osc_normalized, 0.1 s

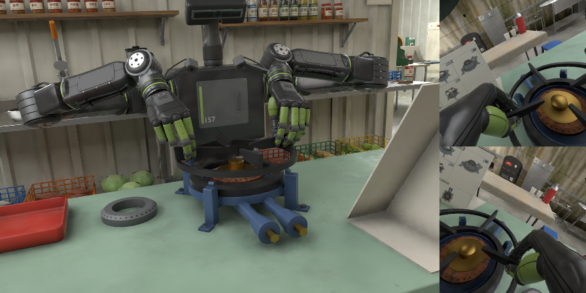R 462 -201 125, 13 23 -96, 99 1 14, 2, tips 15 38 124, 18 55 126, 6 55 125, -10 42 56, -22 41 51. L 460 3 124, 13 -23 -96, -99 1 -14, 2, tips 15 -41 124, 22 -58 125, 3 -58 125, -12 -58 121, -28 -54 109. Base. Camera 1195 -368 325, -92 29 -25, 31 95 -5

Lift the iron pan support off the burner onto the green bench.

[-0.011, 0.078, 0.030, -0.004, -0.003, -0.005, 1.00, 0.000, 0.000, 0.000, 0.000, 0.000, 0.000, 0.000, 0.000, 0.000, 0.000, 0.000, 0.000, 0.000, 0.000, 0.000, -0.008, 0.076, 0.031, 0.000, 0.000, 0.000, 1.00, 0.000, 0.000, 0.000, 0.000, 0.000, 0.000, 0.000, 0.000, 0.000, 0.000, 0.000, 0.000, 0.000, 0.000, 0.000, 0.000, 0.000, 0.000]
